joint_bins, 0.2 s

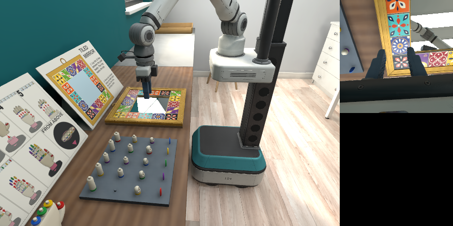R joints -53 48 80 0 52 52, 443 505 136, -1 0 -100, 0 -100 0, 36. Torso joints 505. Base. Camera 262 1230 502, 11 -84 -53, -99 -11 -3

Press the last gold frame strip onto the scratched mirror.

128 112 156 128 116 128 84 128 128 128 128
